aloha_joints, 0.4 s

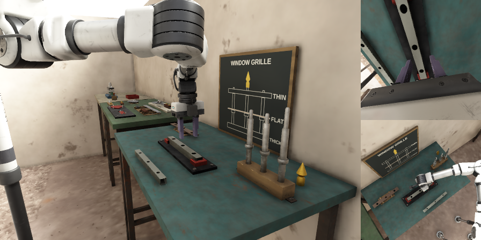R joints 46 92 -103 113 -94 78 -23, 687 70 86, 1 -1 -100, 100 -1 1, 46. Torso joints 665. Base. Camera 340 -611 323, 41 88 -23, 90 -43 -2
[0.811, 1.597, -1.790, 1.968, -1.642, 1.361, -0.397, 0.42, 0.665, 0.000, 0.000, 0.000]

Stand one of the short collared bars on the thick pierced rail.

[0.952, 1.654, -1.684, 1.882, -1.536, 1.439, -0.636, 0.36, 0.671, 0.000, 0.000, 0.000]
